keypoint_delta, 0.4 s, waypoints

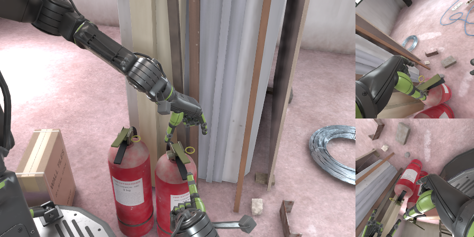R 36 631 516, -10 8 99, 3 100 -8, 66, tips 15 -8 124, 15 102 125, 6 44 74, -10 40 66, -21 39 59. L 29 571 672, 0 100 1, -95 0 -31, 64, tips 15 7 125, 15 -100 125, 6 -43 74, -10 -41 66, -22 -39 60. Camera 1060, 1 61 79, 100 -1 0

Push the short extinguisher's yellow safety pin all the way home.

R500500500500496500500505499t500500500i500500500m500500499r500500499l500500500 L508470479494501498503501500t500501500i500500500m500500499r500500499l500500500
